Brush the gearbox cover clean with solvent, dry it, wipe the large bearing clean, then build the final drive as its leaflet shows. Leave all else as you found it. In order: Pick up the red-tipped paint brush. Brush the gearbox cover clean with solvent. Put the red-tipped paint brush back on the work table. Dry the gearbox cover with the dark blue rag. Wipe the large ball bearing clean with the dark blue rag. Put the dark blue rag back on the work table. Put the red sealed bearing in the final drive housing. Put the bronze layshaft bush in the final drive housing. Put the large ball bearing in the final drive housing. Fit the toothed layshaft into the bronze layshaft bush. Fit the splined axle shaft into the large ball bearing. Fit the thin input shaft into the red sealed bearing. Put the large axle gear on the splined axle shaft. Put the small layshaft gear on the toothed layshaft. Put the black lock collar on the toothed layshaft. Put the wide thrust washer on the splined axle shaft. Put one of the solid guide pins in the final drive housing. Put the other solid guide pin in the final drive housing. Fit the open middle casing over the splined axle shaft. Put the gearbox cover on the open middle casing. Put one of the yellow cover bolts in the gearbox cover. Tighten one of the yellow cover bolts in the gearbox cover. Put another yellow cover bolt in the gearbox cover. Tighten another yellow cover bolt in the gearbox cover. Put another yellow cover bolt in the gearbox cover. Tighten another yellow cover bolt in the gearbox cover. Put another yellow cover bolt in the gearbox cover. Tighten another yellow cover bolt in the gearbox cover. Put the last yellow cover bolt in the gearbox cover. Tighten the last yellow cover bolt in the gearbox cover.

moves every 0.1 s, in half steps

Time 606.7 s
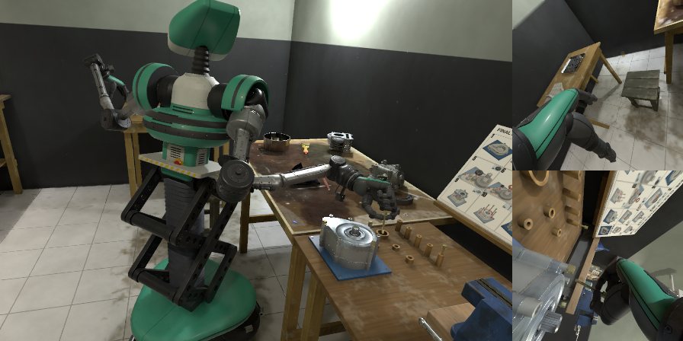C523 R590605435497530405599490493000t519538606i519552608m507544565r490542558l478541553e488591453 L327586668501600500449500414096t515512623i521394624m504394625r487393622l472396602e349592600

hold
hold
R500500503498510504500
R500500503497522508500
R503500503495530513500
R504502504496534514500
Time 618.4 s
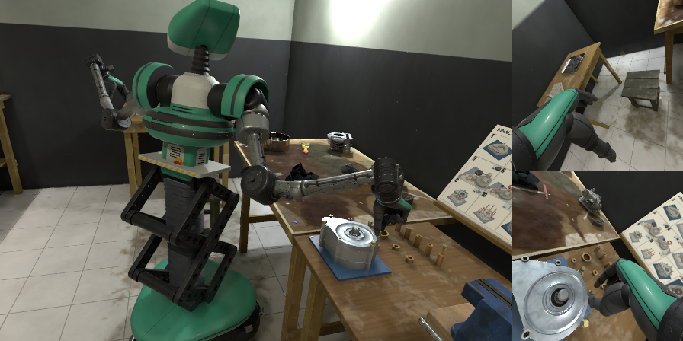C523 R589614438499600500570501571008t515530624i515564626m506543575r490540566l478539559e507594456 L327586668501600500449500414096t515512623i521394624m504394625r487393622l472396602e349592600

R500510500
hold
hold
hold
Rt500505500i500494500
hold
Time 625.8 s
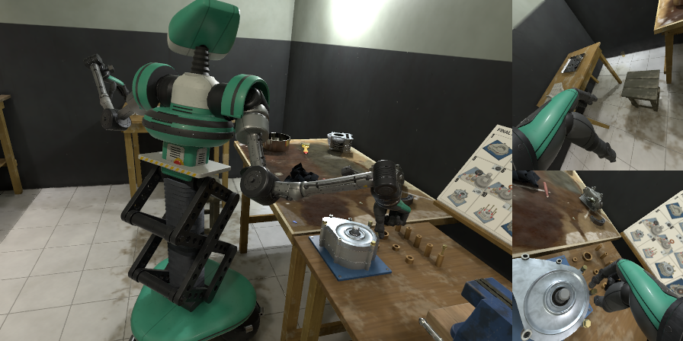C523 R589616438499600499570501571000t504537624i526556626m506545572r490540564l478540557e507594456 L327586668501600500449500414096t515512623i521394624m504394625r487393622l472396602e349592600

Rt506508499i496492498
Rt507508498i495492497
Rt506504499i496495498
Rt507504499
hold
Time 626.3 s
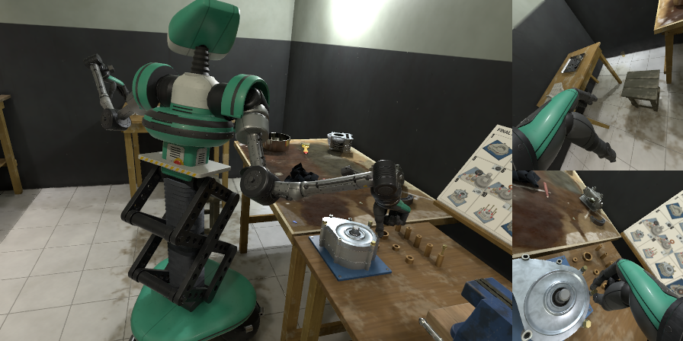C523 R589616438499600499570501571000t508539624i522554626m506545572r490540564l478540557e507594456 L327586668501600500449500414096t515512623i521394624m504394625r487393622l472396602e349592600

Rt507505499i497495498
Rt508505498i497494497
Ri497493497
Rt507507497i497492497
Rt507507497
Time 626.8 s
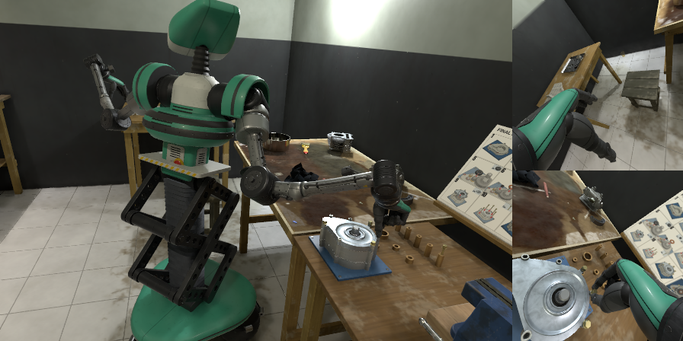C523 R589616438499600499570501571000t513537624i517557626m506545572r490540564l478540557e507594456 L327586668501600500449500414096t515512623i521394624m504394625r487393622l472396602e349592600

hold
Rt503498500i500501500
Rt501495500i499504500
Ri500504500
Rt496497500i503502500
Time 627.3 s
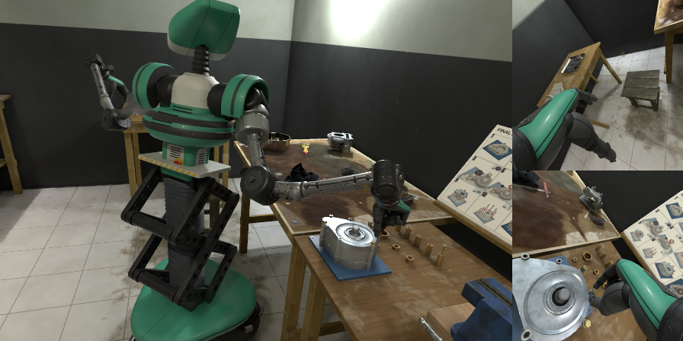C523 R589616438499600499570501571005t516532624i516560626m506545572r490540564l478540557e507594456 L327586668501600500449500414096t515512623i521394624m504394625r487393622l472396602e349592600

Rt492501500i508499500
Rt489504500i510496500
Rt492506500i507495500
Rt498507500i502494499
Rt504508499i497492498
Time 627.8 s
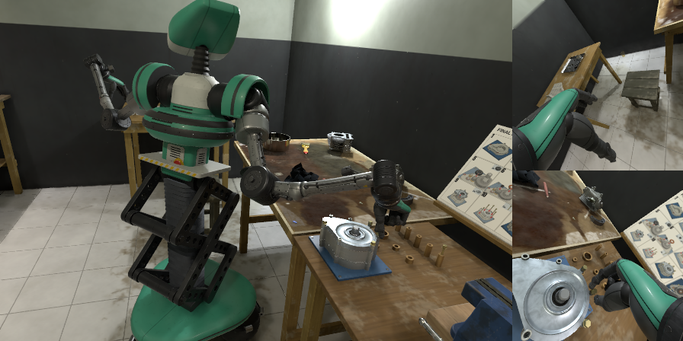C523 R589616438499600499570501571000t505539624i526555626m506545572r490540564l478540557e507594456 L327586668501600500449500414096t515512623i521394624m504394625r487393622l472396602e349592600

Rt507509499i495491498
Rt507505500i496494499
Ri497495498
Rt507504499
Rt508505498i498495497
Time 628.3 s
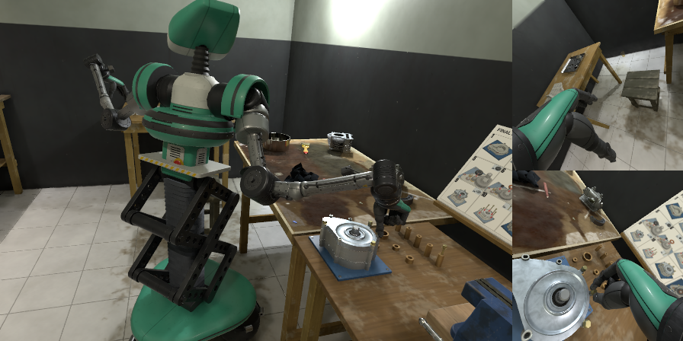C523 R589616438499600499570501571000t508539624i522555626m506545572r490540564l478540557e507594456 L327586668501600500449500414096t515512623i521394624m504394625r487393622l472396602e349592600

Ri497494497
Rt508505497i497494497
Ri497493497
Rt508507497
Ri499492498
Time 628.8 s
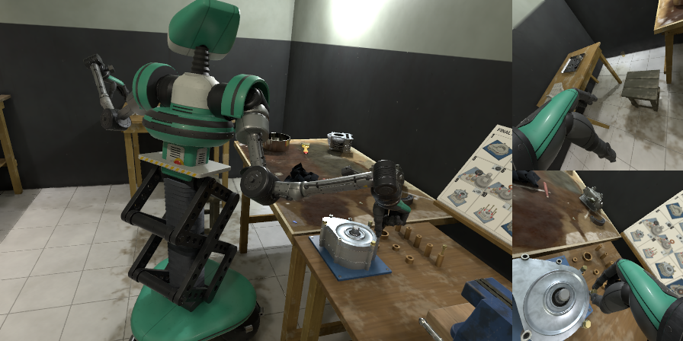C523 R589616438499600499570501571000t514537624i517557626m506545572r490540564l478540557e507594456 L327586668501600500449500414096t515512623i521394624m504394625r487393622l472396602e349592600

Rt503499500i498500500
Rt502496500i499503500
Rt501495500i499504499
Rt498496500i502503500
Rt493499500i506501500
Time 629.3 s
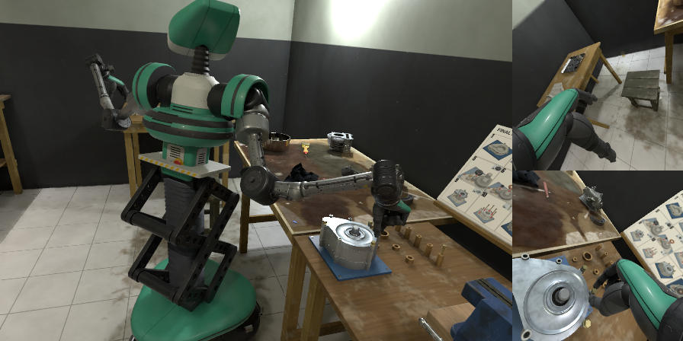C523 R589616438499600499570501571006t515532624i517561626m506545572r490540564l478540557e507594456 L327586668501600500449500414096t515512623i521394624m504394625r487393622l472396602e349592600

Rt489503500i509497500
Rt490506500i509495500
Rt495506500i504494500
Rt502507500i499493499
Rt507509499i496491498
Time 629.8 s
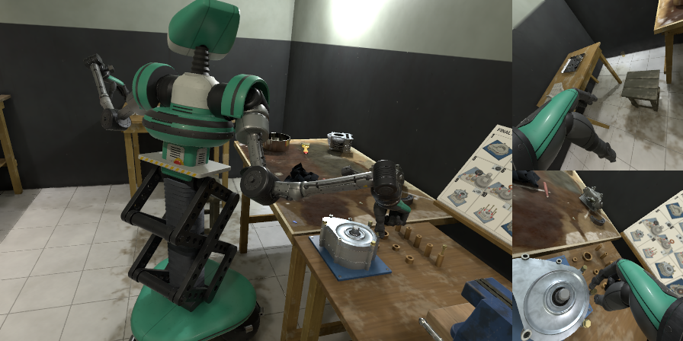C523 R589616438499600499570501571000t506540624i525554626m506545572r490540564l478540557e507594456 L327586668501600500449500414096t515512623i521394624m504394625r487393622l472396602e349592600

Rt508508499i496492498
Rt507504499i497495498
Ri497495498
Rt507504499i497495498
Rt507505498i496494497
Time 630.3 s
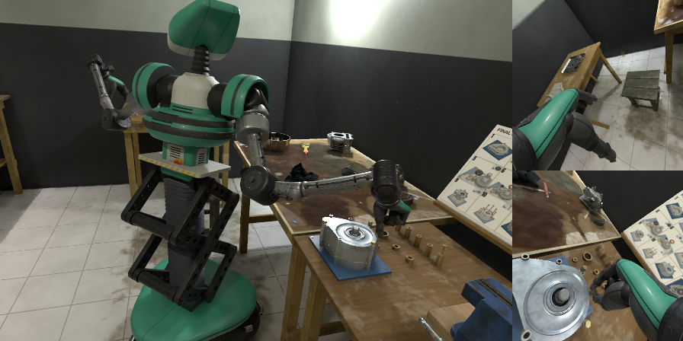C523 R589616438499600499570501571000t509539624i522555626m506545572r490540564l478540557e507594456 L327586668501600500449500414096t515512623i521394624m504394625r487393622l472396602e349592600

Rt508505498
Ri497493497
Rt507507497i498493497
Rt507508497
hold
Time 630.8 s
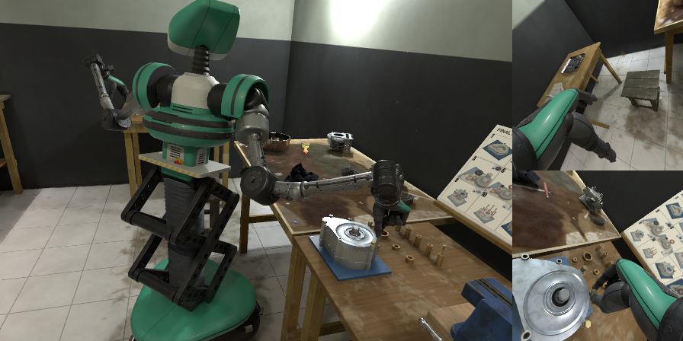C523 R589616438499600499570501571000t514537624i517557626m506545572r490540564l478540557e507594456 L327586668501600500449500414096t515512623i521394624m504394625r487393622l472396602e349592600

Rt502497500i499502500
Rt501495500i499504500
Rt500495500i500504500
Rt495497500i504502500
Rt491501500i508499500
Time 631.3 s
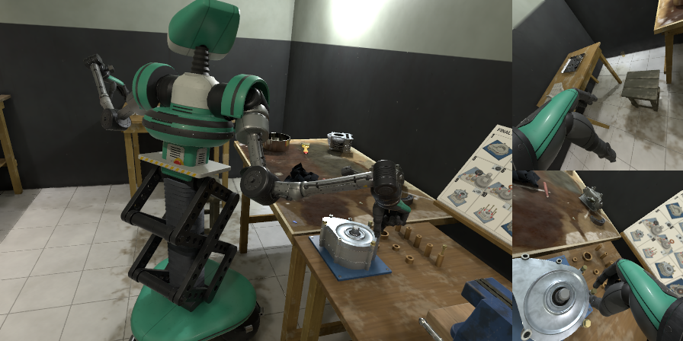C523 R589616438499600499570501571006t513532624i518561626m506545572r490540564l478540557e507594456 L327586668501600500449500414096t515512623i521394624m504394625r487393622l472396602e349592600

Rt489505500i509495500
R500500500t493506500i506494500
Rt499507499i501493499
Rt505508499i497492498
Rt508509499i496491498
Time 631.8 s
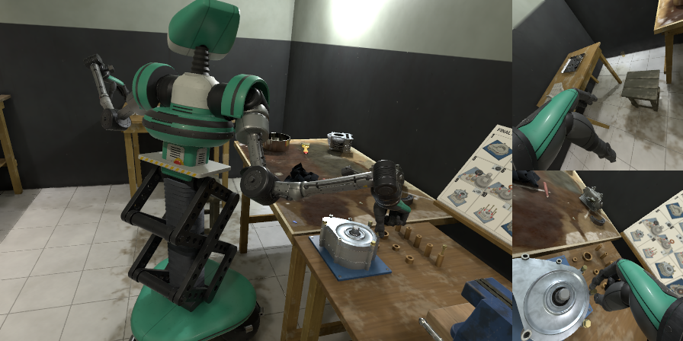C523 R589616438499600499570501571000t507541623i524553626m506545572r490540564l478540557e507594456 L327586668501600500449500414096t515512623i521394624m504394625r487393622l472396602e349592600

Rt507504500i496494499
Ri497495498
Rt507504499
Rt507504498i497495497
Rt508505498
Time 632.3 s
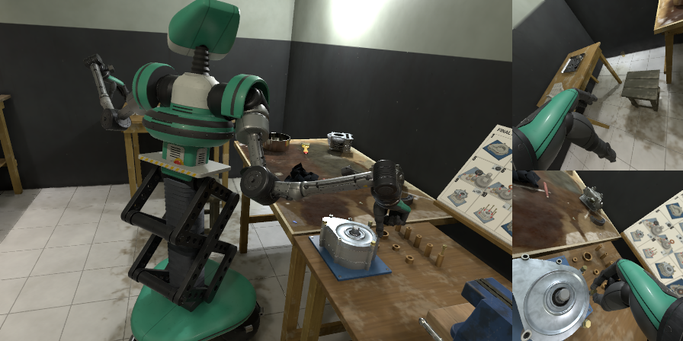C523 R589616438499600499570501571000t509539624i521556626m506545572r490540564l478540557e507594456 L327586668501600500449500414096t515512623i521394624m504394625r487393622l472396602e349592600

Ri497493497
Rt507506498i497492498
Rt507507498
hold
Rt503498500i499500499
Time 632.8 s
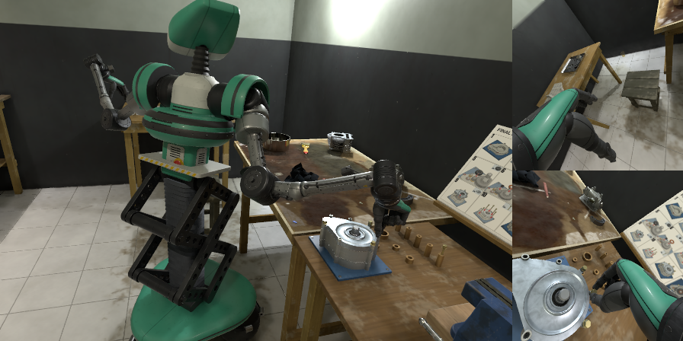C523 R589616438499600499570501571000t514537624i516557627m506545572r490540564l478540557e507594456 L327586668501600500449500414096t515512623i521394624m504394625r487393622l472396602e349592600

Rt502495499i499503499
Ri499504499
Rt497497500i502503500
Rt493500500i507500500
Rt489504500i510497500
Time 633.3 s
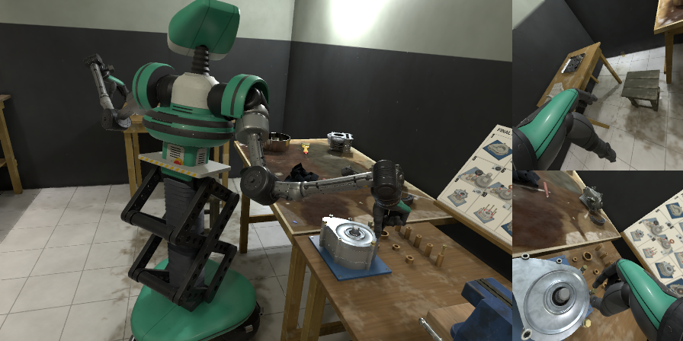C523 R589616438499600499570501571005t511533624i520561626m506545572r490540564l478540557e507594456 L327586668501600500449500414096t515512623i521394624m504394625r487393622l472396602e349592600

Rt491505500i509495500
Rt496506500i503494499
Rt503507500i498492499
Rt507509499i495491498
Rt508505500i496494499
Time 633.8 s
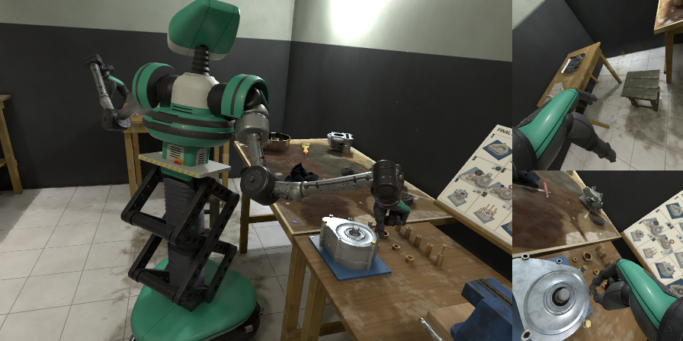C523 R589616438499600499570501571000t507541624i524553626m506545572r490540564l478540557e507594456 L327586668501600500449500414096t515512623i521394624m504394625r487393622l472396602e349592600

hold
Rt507504499i498495498
Ri497495497
Rt507505498i497494497
Rt508505497i497494497
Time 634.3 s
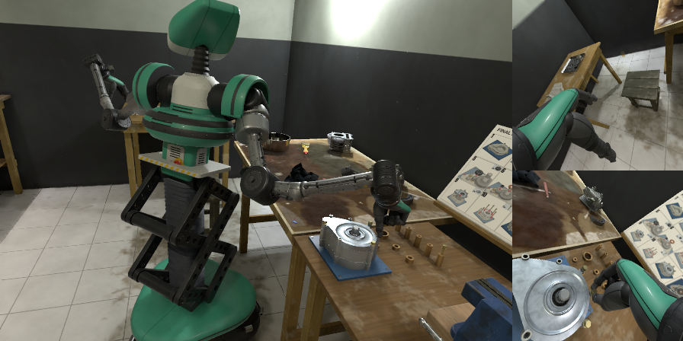C523 R589616438499600499570501571000t510538624i520556626m506545572r490540564l478540557e507594456 L327586668501600500449500414096t515512623i521394624m504394625r487393622l472396602e349592600

Ri497493497
Rt507507497
hold
Rt503499500i499500500
Rt502497500i498502500
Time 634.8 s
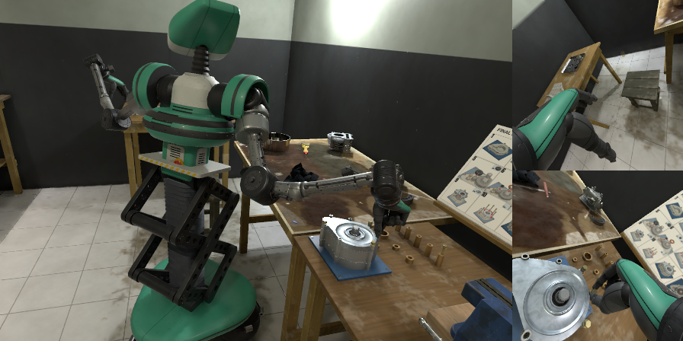C523 R589616438499600499570501571001t515536624i516558626m506545572r490540564l478540557e507594456 L327586668501600500449500414096t515512623i521394624m504394625r487393622l472396602e349592600

Rt502495500i499504500
Rt499496500i501503500
Rt494498500i505501500
Rt490502500i508498500
Rt490505500i509495500
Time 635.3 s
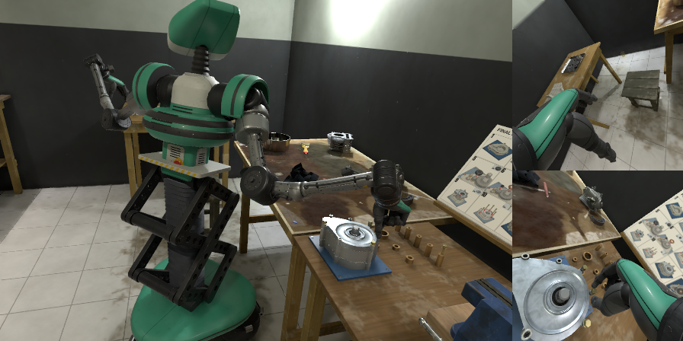C523 R589616438499600499570501571004t508533624i522560626m506545572r490540564l478540557e507594456 L327586668501600500449500414096t515512623i521394624m504394625r487393622l472396602e349592600

Rt494506500i505494499
Rt501507500i501493499
Rt506509499i497492498
Rt508509499i496492498
R500500500t507504500i496495499
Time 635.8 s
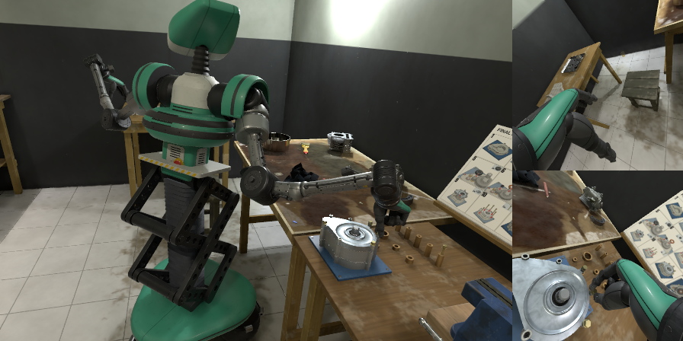C523 R589616438499600499570501571000t507541624i524553626m506545572r490540564l478540557e507594456 L327586668501600500449500414096t515512623i521394624m504394625r487393622l472396602e349592600

hold
Rt507504499i497495498
Rt507505498i497494497
Ri497494497
Rt507506497i497493497
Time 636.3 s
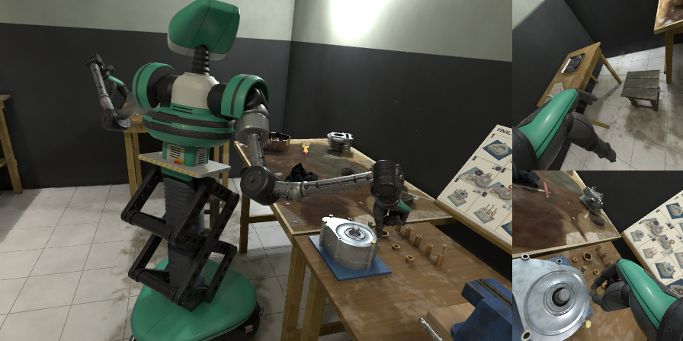C523 R589616438499600499570501571000t511538624i520556626m506545572r490540564l478540557e507594456 L327586668501600500449500414096t515512623i521394624m504394625r487393622l472396602e349592600

Rt507507497i497493497
Rt507507497
hold
Rt502498500i499501500
Rt501495500i499504500
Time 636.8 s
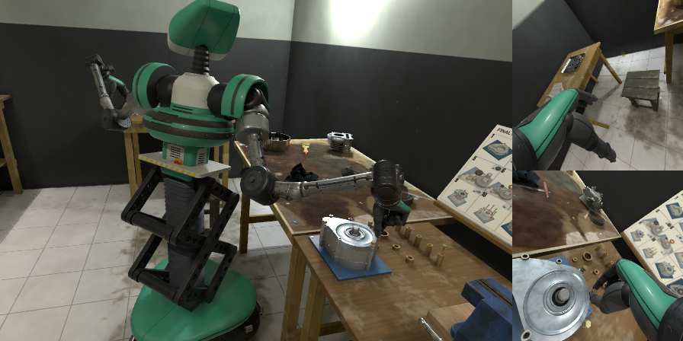C523 R589616438499600499570501571001t515536624i516558626m506545572r490540564l478540557e507595456 L327586668501600500449500414096t515512623i521394624m504394625r487393622l472396602e349592600

Ri500504500
Rt496497500i503502500
Rt492501500i508499500
Rt490504500i510496500
Rt492506500i507494500
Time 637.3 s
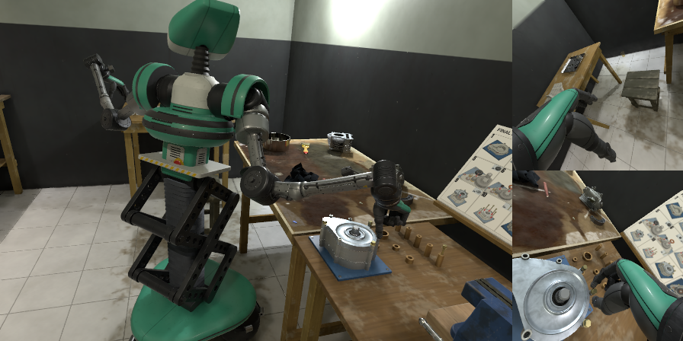C523 R589616438499600499570501571002t506534624i525558626m506545572r490540564l478540557e507594456 L327586668501600500449500414096t515512623i521394624m504394625r487393622l472396602e349592600

Rt498506500i502494499
Rt504508499i498492498
Rt507509499i495491498
Rt507505500i496494499
hold
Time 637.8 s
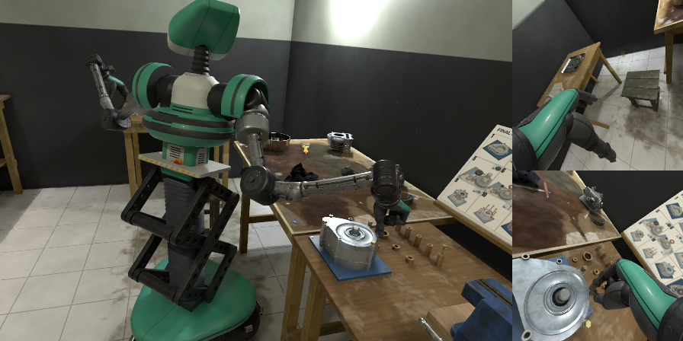C523 R589616438499600499570501571000t507540624i523554626m506545572r490540564l478540557e507594456 L327586668501600500449500414096t515512623i521394624m504394625r487393622l472396602e349592600

Rt507504499i498495498
Ri497495497
Rt508505498
Ri497494497
Rt508506497i497493497
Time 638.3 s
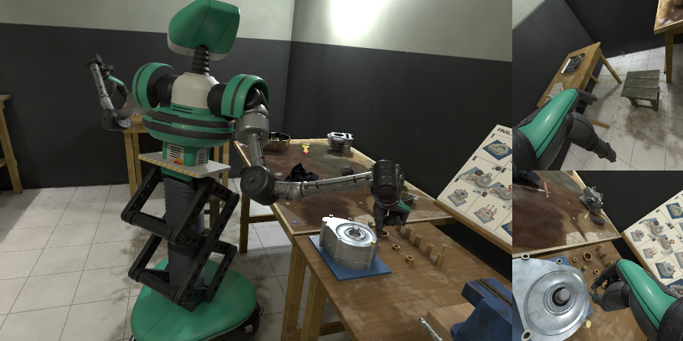C523 R589616438499600499570501571000t511538624i519556626m506545572r490540564l478540557e507594456 L327586668501600500449500414096t515512623i521394624m504394625r487393622l472396602e349592600

hold
Rt507507497
Rt503499500i498500500
Rt502496500i498503500
Rt501495500i499504500
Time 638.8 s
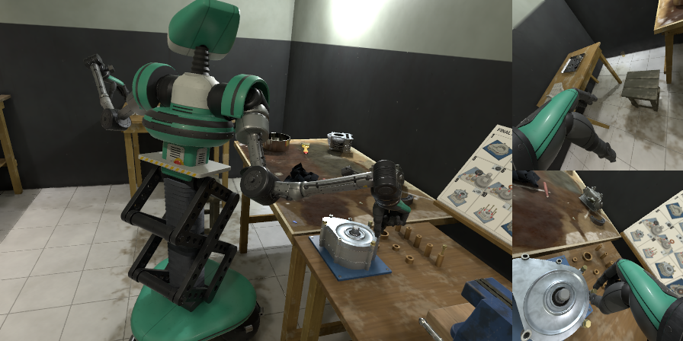C523 R589616438499600499570501571003t516534624i516559626m506545572r490540564l478540557e507594456 L327586668501600500449500414096t515512623i521394624m504394625r487393622l472396602e349592600

Rt498496500i502503500
Rt493499500i506501500
R500500500t490503500i509497500
Rt490506500i509495500
Rt495506500i504494500
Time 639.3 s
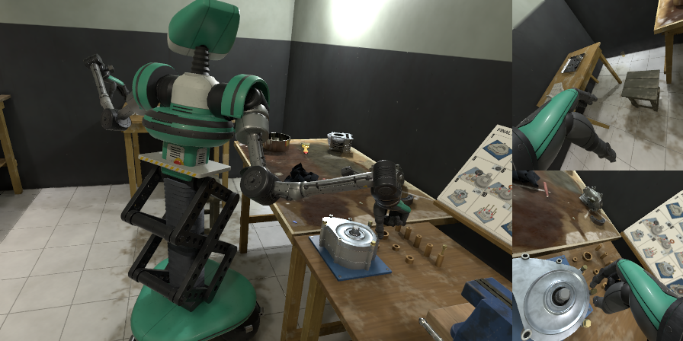C523 R589616438499600499570501571001t505536624i526558626m506545572r490540564l478540557e507594456 L327586668501600500449500414096t515512623i521394624m504394625r487393622l472396602e349592600

Rt502507500i499493499
Rt507509499i496491498
Rt508508498i496492497
Rt507504499i497495498
Ri497495498
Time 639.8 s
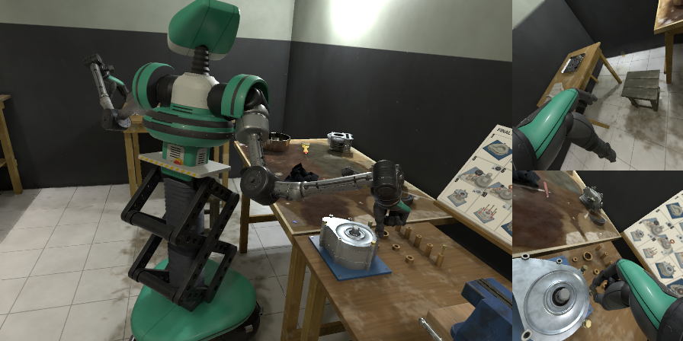C523 R589616438499600499570501571000t508540624i523554626m506545572r490540564l478540557e507595456 L327586668501600500449500414096t515512623i521394624m504394625r487393622l472396602e349592600

Rt507504499i497495498
Rt507505498i497494497
Rt508505498i497494497
Ri497493497
Rt507507498i497492498
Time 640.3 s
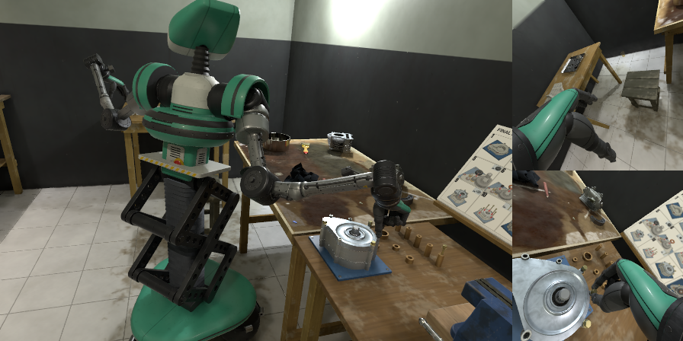C523 R589616438499600499570501571000t512537624i518557626m506545572r490540564l478540557e507595456 L327586668501600500449500414096t515512623i521394624m504394625r487393622l472396602e349592600

hold
Rt506508497
Rt502497499i499501499
Rt502494499i500504499
Rt499495500
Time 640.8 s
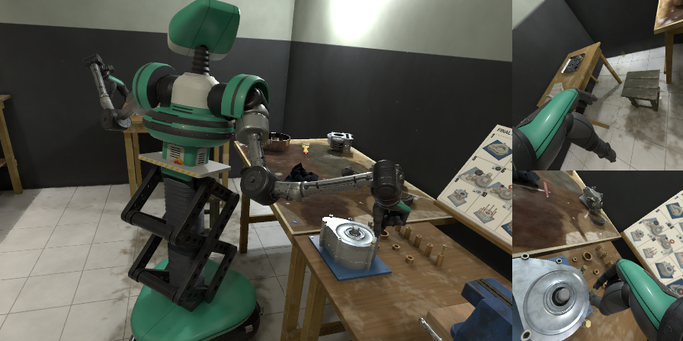C523 R589616438499600499570501571004t516533623i516560626m506545572r490540564l478540557e507594456 L327586668501600500449500414096t515512623i521394624m504394625r487393622l472396602e349592600

Rt495497501i504502500
R500500500t491502500i508499500
Rt490505500i510496500
Rt493506500i506494500
Rt499507500i501493500
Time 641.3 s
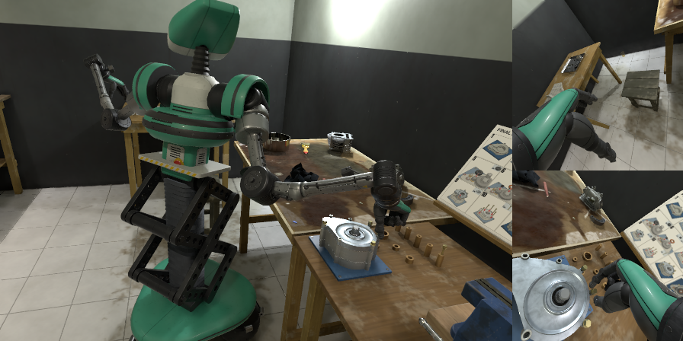C523 R589616438499600499570501571000t505536624i526556626m506545572r490540564l478540557e507594456 L327586668501600500449500414096t515512623i521394624m504394625r487393622l472396602e349592600

Rt505508499i497492498
Rt507509498i495491497
Rt507504499i496494498
Ri497495498
Rt507504499
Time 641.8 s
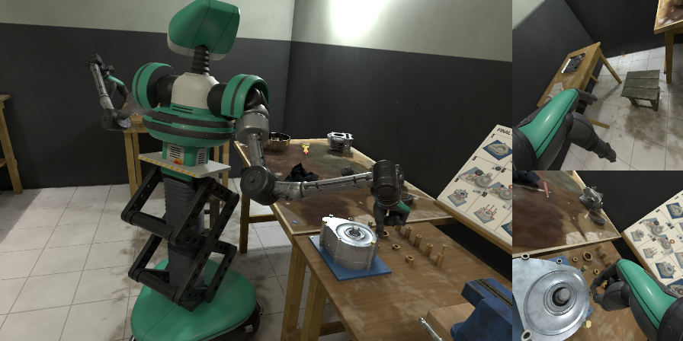C523 R589616438499600499570501571000t508539624i522555626m506545572r490540564l478540557e507595456 L327586668501600500449500414096t515512623i521394624m504394625r487393622l472396602e349592600

Rt507505499i497494498
Rt507505498
Rt508506498i497493497
Ri497492497
Rt507507498
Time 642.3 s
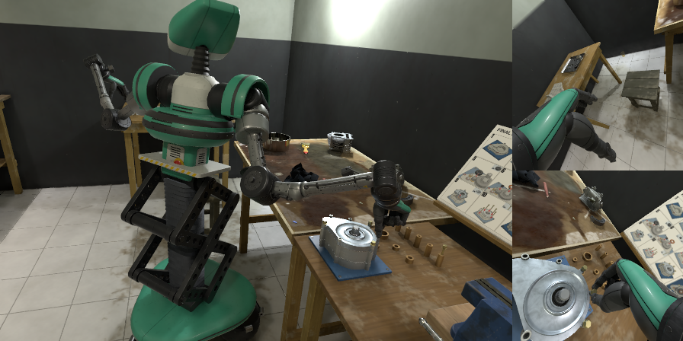C523 R589616438499600499570501571000t513537624i517557626m506545572r490540564l478540557e507595456 L327586668501600500449500414096t515512623i521394624m504394625r487393622l472396602e349592600

Rt506508497
Rt503499500i499501500
Rt502495500i499503500
Ri500504500
Rt497497499i502502499
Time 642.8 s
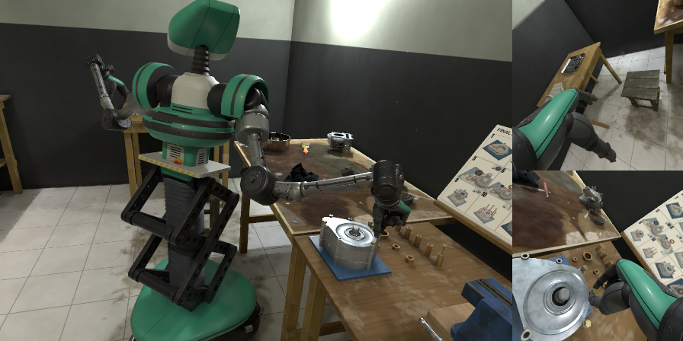C523 R589616438499600499570501571005t516533624i516560626m506545572r490540564l478540557e507594456 L327586668501600500449500414096t515512623i521394624m504394625r487393622l472396602e349592600

Rt492500499i507500499
Rt489503500i509497500
Rt491505500i509496500
Rt497506500i504494500
Rt503508500i498492499
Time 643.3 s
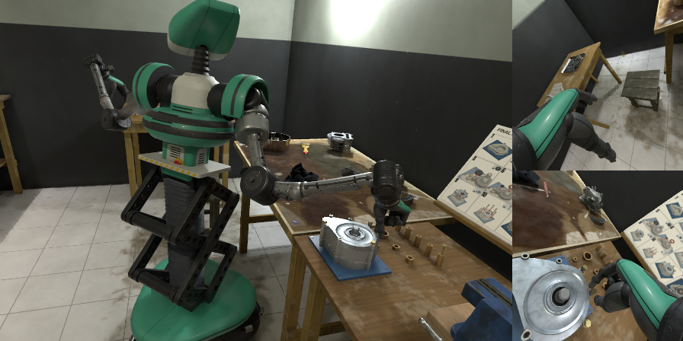C523 R589616438499600499570501571000t505538624i526555626m506545572r490540564l478540557e507594456 L327586668501600500449500414096t515512623i521394624m504394625r487393622l472396602e349592600

Rt507509499i495491498
Rt508505499
Ri497495498
Rt507504499
Ri497495498
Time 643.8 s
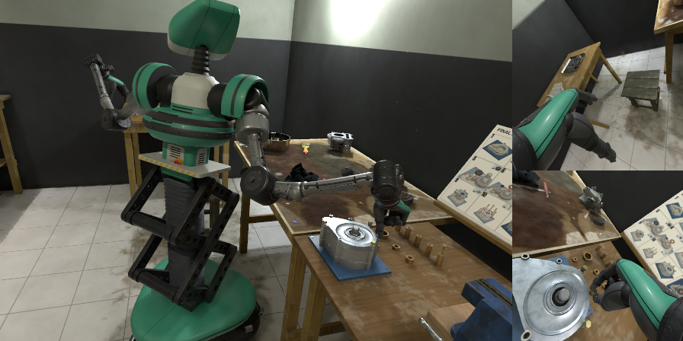C523 R589616438499600499570501571000t509539624i522555626m506545572r490540564l478540557e507595456 L327586668501600500449500414096t515512623i521394624m504394625r487393622l472396602e349592600

Rt507505498i497494497
Rt507505498i496494497
Rt508506498
Ri497492498
Rt506508497
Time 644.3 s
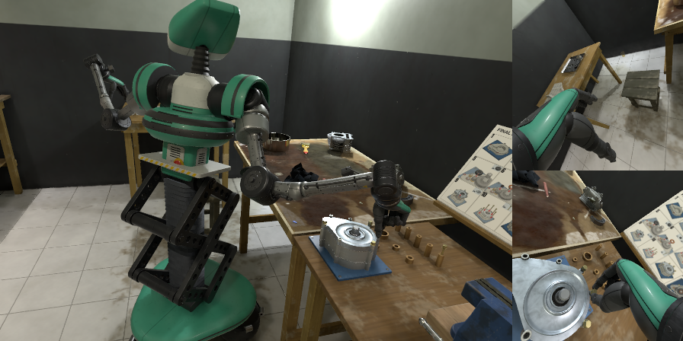C523 R589616438499600499570501571000t513537624i516557627m506545572r490540564l478540557e507595456 L327586668501600500449500414096t515512623i521394624m504394625r487393622l472396602e349592600

Rt503499500i499500500
Rt502497499i500502499
Rt502495500i500504499
Rt499496500i501503499
Rt494498500i505501500
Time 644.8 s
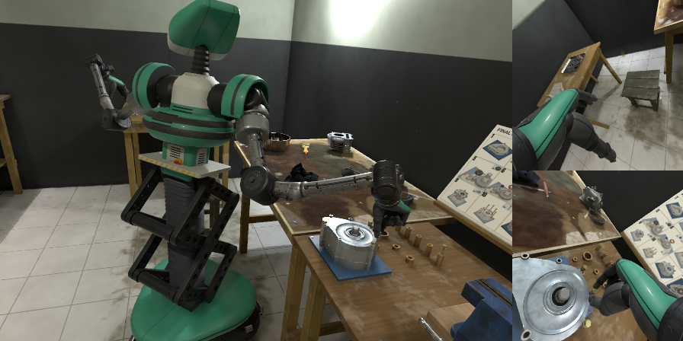C523 R589616438499600499570501571006t515532624i516561626m506545572r490540564l478540557e507595456 L327586668501600500449500414096t515512623i521394624m504394625r487393622l472396602e349592600

Rt490502500i509498500
Rt489505500i509495500
Rt494506500i505494500
Rt501507499i500493499
R500500500t506509499i496492498
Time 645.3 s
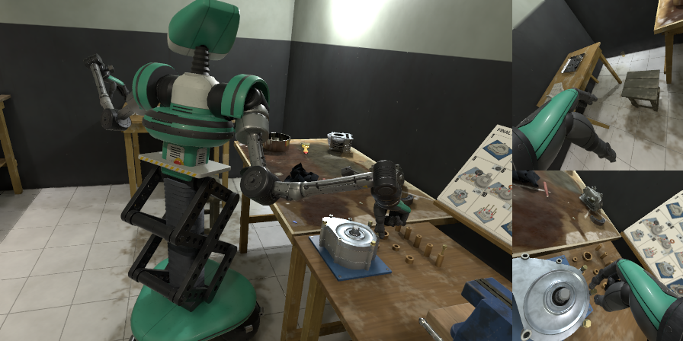C523 R589616438499600499570501571000t506539624i525554625m506545572r490540564l478540557e507594456 L327586668501600500449500414096t515512623i521394624m504394625r487393622l472396602e349592600

Rt508508499i496492498
Rt507504500i497495499
Ri497495498
Rt507504499
Rt507504498i497494497
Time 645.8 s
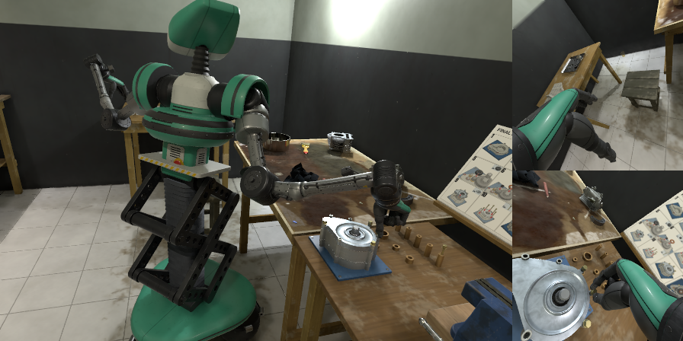C523 R589616438499600499570501571000t509539624i522555626m506545572r490540564l478540557e507595456 L327586668501600500449500414096t515512623i521394624m504394625r487393622l472396602e349592600

Rt508505498i497494498
Ri497493498
Rt507507497i497493497
Rt507507497i498492497
hold
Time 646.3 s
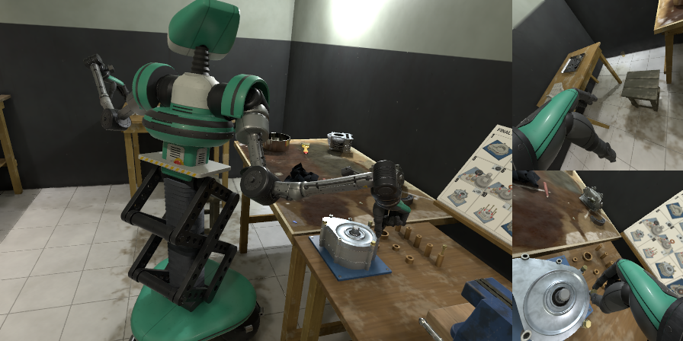C523 R589616438499600499570501571000t514537624i516557626m506545572r490540564l478540557e507595456 L327586668501600500449500414096t515512623i521394624m504394625r487393622l472396602e349592600

Rt503498500i499501500
Rt502495500i499504500
Rt500495500
Rt496497500i503502499
Rt491501500i507499500
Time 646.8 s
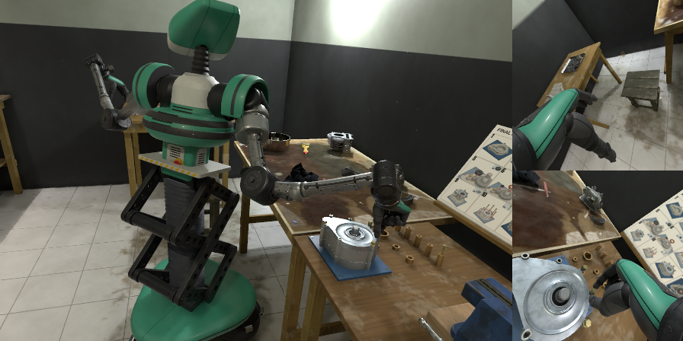C523 R589616438499600499570501571006t514532624i517560626m506545572r490540564l478540557e507595456 L327586668501600500449500414096t515512623i521394624m504394625r487393622l472396602e349592600

Rt489504500i510497500
Rt492506500i508495500
Rt498507500i503494499
Rt504508499i497492498
Rt507509499i495491498
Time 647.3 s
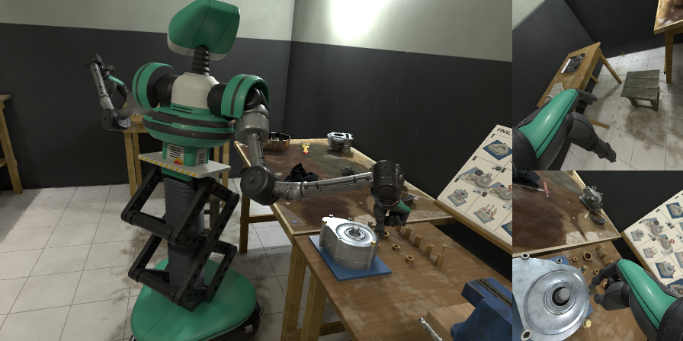C523 R589616438499600499570501571000t507541624i525554625m506545572r490540564l478540557e507595456 L327586668501600500449500414096t515512623i521394624m504394625r487393622l472396602e349592600

Rt508504500i496494499
Ri497495499
Rt507504499
Rt507504498i497494497
Rt507505498i497494497
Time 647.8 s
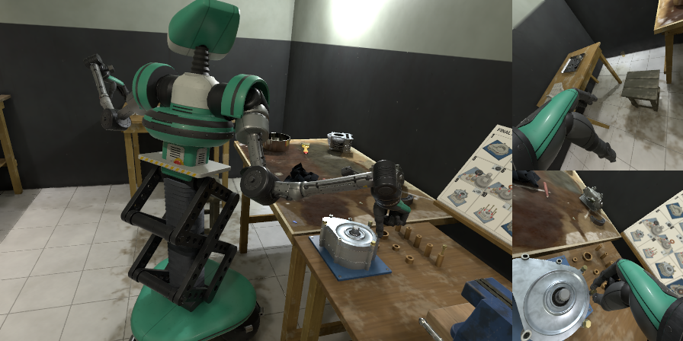C523 R589616438499600499570501571000t509539624i521555626m506545572r490540564l478540557e507595456 L327586668501600500449500414096t515512623i521394624m504394625r487393622l472396602e349592600

Rt508506498i497493497
Ri497493497
Rt507507497
hold
Rt503499500i499500500
